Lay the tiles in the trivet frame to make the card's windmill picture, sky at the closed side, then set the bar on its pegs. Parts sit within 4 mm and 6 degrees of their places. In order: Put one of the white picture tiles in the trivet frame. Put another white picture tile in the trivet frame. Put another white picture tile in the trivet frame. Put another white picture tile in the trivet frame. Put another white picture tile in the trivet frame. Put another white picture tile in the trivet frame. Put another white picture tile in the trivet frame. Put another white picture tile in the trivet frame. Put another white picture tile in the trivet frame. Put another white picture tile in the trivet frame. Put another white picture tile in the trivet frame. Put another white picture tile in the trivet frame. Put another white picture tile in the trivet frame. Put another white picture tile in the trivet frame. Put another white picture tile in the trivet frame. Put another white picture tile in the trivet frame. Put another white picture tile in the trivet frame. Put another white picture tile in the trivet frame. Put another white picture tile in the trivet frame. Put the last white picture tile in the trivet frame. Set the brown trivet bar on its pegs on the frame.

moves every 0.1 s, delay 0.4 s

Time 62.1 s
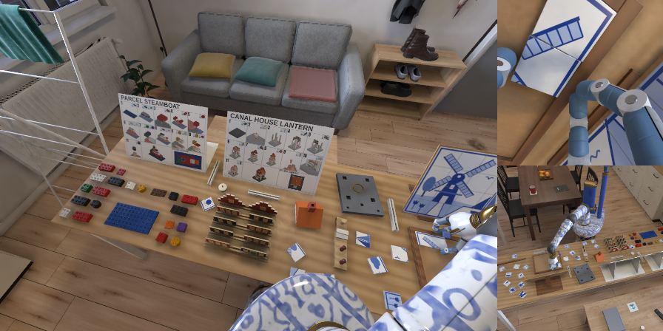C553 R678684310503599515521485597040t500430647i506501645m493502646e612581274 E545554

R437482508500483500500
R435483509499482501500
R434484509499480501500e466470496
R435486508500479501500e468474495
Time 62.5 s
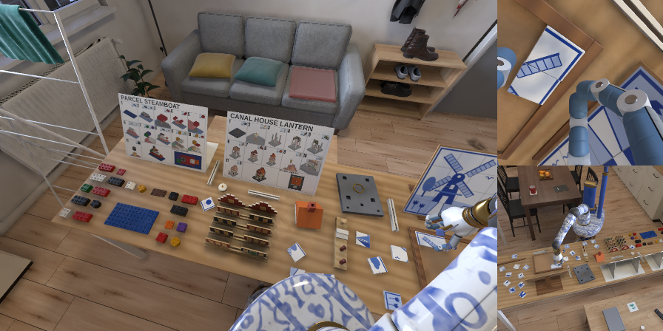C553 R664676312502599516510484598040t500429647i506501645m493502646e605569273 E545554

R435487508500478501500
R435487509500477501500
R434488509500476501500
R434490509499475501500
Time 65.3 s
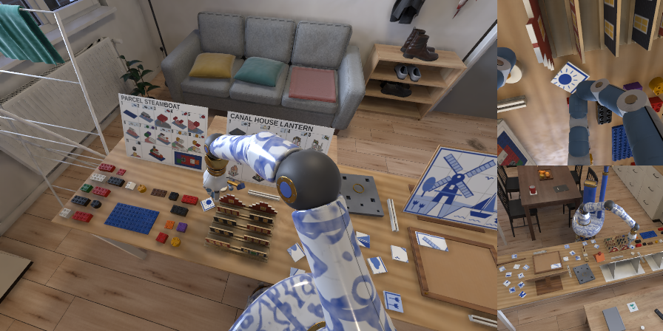C553 R465669340486598487425481436040t500429647i506501645m493502646e521569294 E545554

R499503501501500500500
hold
R501500500500500500500
hold
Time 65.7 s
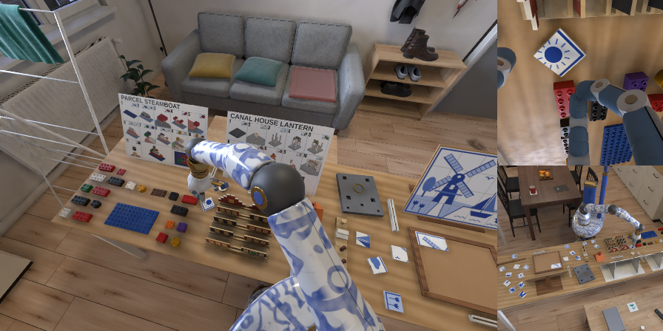C553 R456675341487598487430481431040t500429647i506501645m493502646e515577296 E545554

R500501499
R496509497498498502500
R492518495496497504500
R494521496496497504500
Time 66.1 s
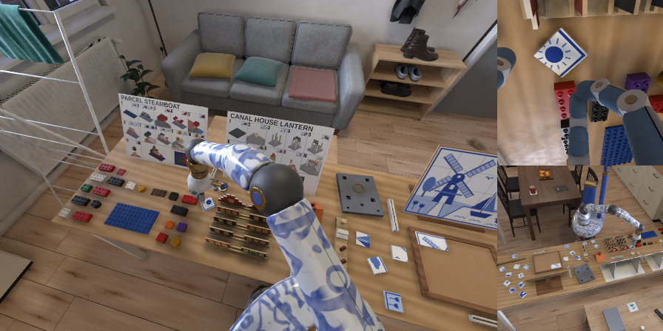C553 R456675342487598487430481431040t500429647i506501645m493502646e514578296 E545554

R499519496497498503500
R501515498
R500512499
R500508498500499500500
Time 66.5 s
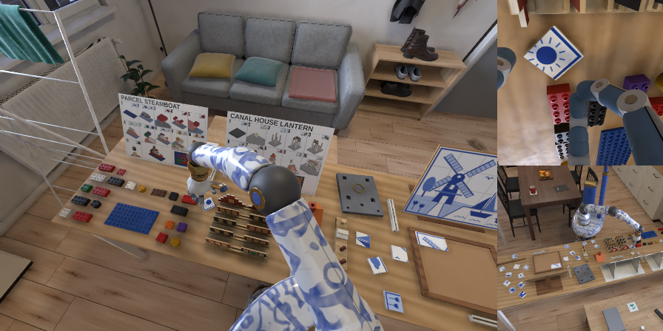C553 R454680340484597483433476430040t500429647i506501645m493502646e514581298 E545554

R500504497
R499502494
R498501490
R498500487
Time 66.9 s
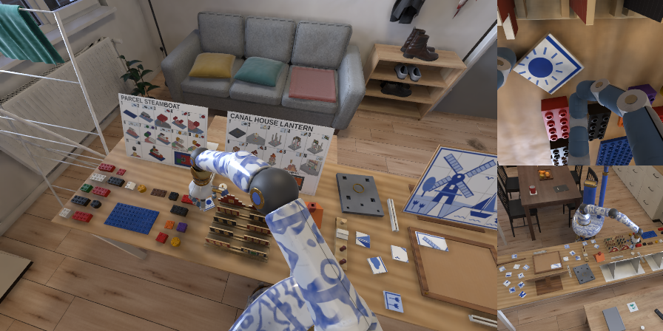C553 R454687339482597481434474429040t500429647i506501645m493502646e514587300 E545554

R497499485
R497499484
R497499484
R498500484
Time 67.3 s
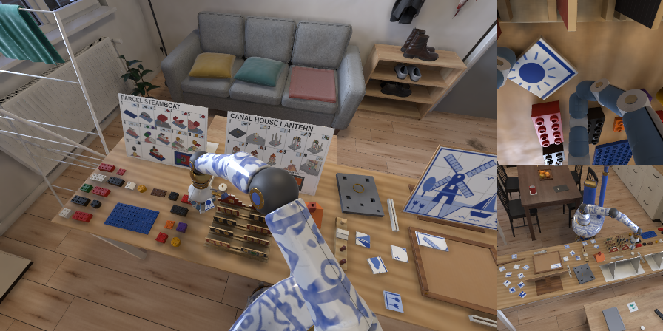C553 R453687336482597481435474429040t500429647i506501645m493502646e514586300 E545554

R497500485
R498500487500500500500
R498499489
R499499494
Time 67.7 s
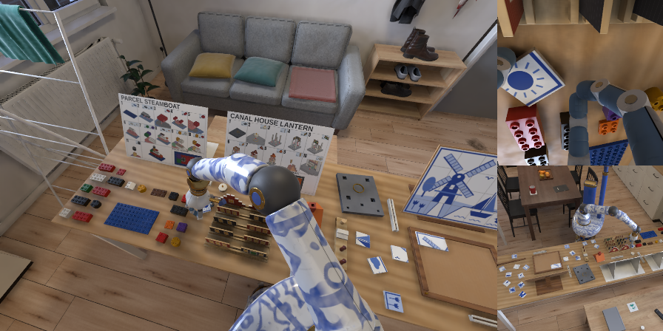C553 R452687330482597481435474429040t500429647i506501645m493502646e514581298 E545554

hold
hold
hold
R498500498
